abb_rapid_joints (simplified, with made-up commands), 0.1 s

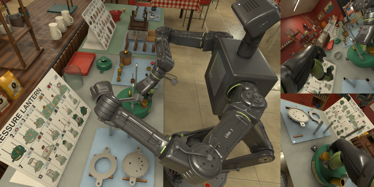R joints 82 22 -87 118 50 -75 63, 412 49 97, 2 1 -100, 81 58 2, 19, tips 15 23 124, 15 69 125, 7 45 62, -10 42 56, -22 41 51. L joints 92 53 -79 80 129 -59 -47, 563 191 246, 14 -34 -93, -37 85 -37, 28, tips 16 -17 107, 16 -76 108, 6 -44 74, -10 -40 66, -21 -39 59. Torso joints 344. Base. Camera 408 705 808, 3 -71 -71, -99 -9 5
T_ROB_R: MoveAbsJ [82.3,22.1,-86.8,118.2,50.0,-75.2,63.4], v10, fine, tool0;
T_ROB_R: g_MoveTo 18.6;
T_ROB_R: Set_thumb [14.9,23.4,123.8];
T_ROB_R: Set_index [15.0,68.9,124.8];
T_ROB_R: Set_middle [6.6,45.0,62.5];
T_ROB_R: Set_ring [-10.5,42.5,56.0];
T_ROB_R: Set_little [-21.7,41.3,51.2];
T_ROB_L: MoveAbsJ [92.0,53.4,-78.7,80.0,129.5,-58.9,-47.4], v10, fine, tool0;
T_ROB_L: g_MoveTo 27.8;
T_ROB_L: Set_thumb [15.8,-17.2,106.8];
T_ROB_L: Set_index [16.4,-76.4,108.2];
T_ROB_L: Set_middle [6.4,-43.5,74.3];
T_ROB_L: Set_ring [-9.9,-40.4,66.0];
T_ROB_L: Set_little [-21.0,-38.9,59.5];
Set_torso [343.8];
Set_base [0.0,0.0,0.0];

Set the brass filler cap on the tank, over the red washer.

T_ROB_R: MoveAbsJ [82.0,22.1,-87.0,118.2,49.5,-75.1,63.5], v20, fine, tool0;
T_ROB_R: g_MoveTo 3.6;
T_ROB_R: Set_thumb [15.2,33.0,121.8];
T_ROB_R: Set_index [16.2,59.2,122.7];
T_ROB_R: Set_middle [6.6,45.0,62.4];
T_ROB_R: Set_ring [-10.7,42.7,55.6];
T_ROB_R: Set_little [-21.3,41.3,51.2];
T_ROB_L: g_MoveTo 27.9;
T_ROB_L: Set_thumb [15.7,-17.1,106.7];
T_ROB_L: Set_middle [6.5,-43.7,73.8];
T_ROB_L: Set_little [-21.6,-38.8,59.5];
Set_base [0.0,-0.1,0.0];
